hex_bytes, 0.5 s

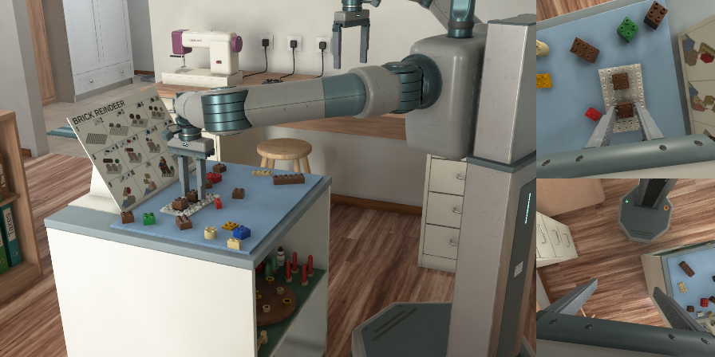R 268 355 1971, 0 100 0, -72 0 -70, 128. L -223 647 1560, 0 100 0, -87 0 49, 44. Camera 685, -1 36 93, 100 2 0

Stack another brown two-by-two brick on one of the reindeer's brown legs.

80A8017FD8008007FE0007AD79E59D8057FD6BAA74
